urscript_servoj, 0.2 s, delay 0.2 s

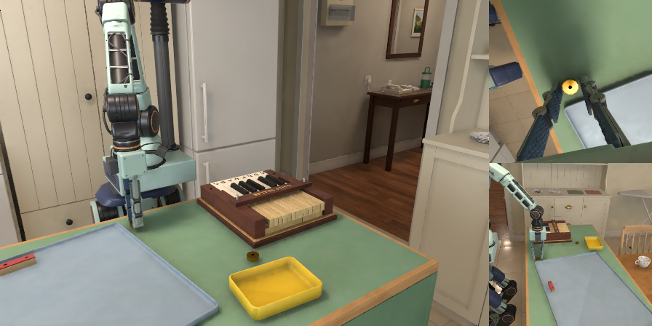R joints 40 13 19 125 -6 44 -107, 370 -142 31, -1 0 -100, 100 0 -1, 34. Torso joints 303. Base. Camera 1254 -379 472, -79 52 -32, 55 84 0
servoj([0.6994, 0.2191, 0.3334, 2.1824, -0.1058, 0.7656, -1.8660])
rq_move(193)
set_torso([0.303])
set_base([0.000, 0.000, 0.0000])

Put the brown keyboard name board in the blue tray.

servoj([0.7019, 0.1983, 0.3375, 2.1727, -0.0944, 0.7944, -1.8736])
rq_move(183)
set_base([0.000, 0.000, 0.0001])
